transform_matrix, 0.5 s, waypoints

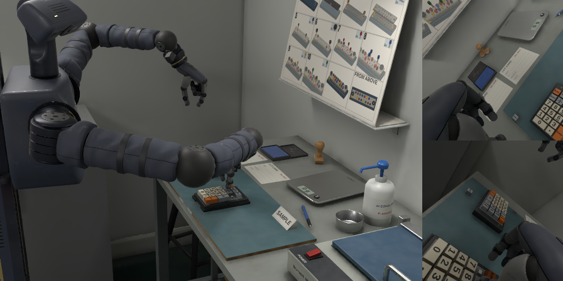R 541 8 60, -1 14 -99, -13 98 14, 13, tips 14 27 125, 15 67 125, 6 44 74, -10 41 66, -21 39 59. L 502 297 222, -8 2 -100, -97 21 8, 11, tips 15 -28 125, 15 -65 126, 6 -44 74, -10 -40 66, -21 -39 59. Base. Camera 143 -1485 793, 21 91 -36, 97 -23 1
right matrix: -0.991 -0.133 -0.013 0.541 -0.133 0.981 0.144 0.008 -0.006 0.144 -0.990 0.060; gripper: 0.013; thumb: 0.014 0.027 0.125; index: 0.015 0.067 0.125; middle: 0.006 0.044 0.074; ring: -0.010 0.041 0.066; little: -0.021 0.039 0.059
left matrix: -0.207 -0.975 -0.082 0.502 -0.978 0.205 0.022 0.297 -0.005 0.085 -0.996 0.222; gripper: 0.011; thumb: 0.015 -0.028 0.125; index: 0.015 -0.065 0.126; middle: 0.006 -0.044 0.074; ring: -0.010 -0.040 0.066; little: -0.021 -0.039 0.059
base: 0.000 0.000 0.000

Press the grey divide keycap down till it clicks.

right matrix: -0.991 -0.133 -0.014 0.541 -0.134 0.981 0.141 0.005 -0.005 0.142 -0.990 0.040; gripper: 0.014; thumb: 0.016 0.026 0.124; index: 0.016 0.067 0.125; middle: 0.006 0.043 0.074; ring: -0.010 0.041 0.065
left matrix: -0.207 -0.975 -0.082 0.501 -0.978 0.205 0.023 0.297 -0.005 0.085 -0.996 0.222; index: 0.015 -0.065 0.125; ring: -0.010 -0.040 0.065; little: -0.022 -0.039 0.059
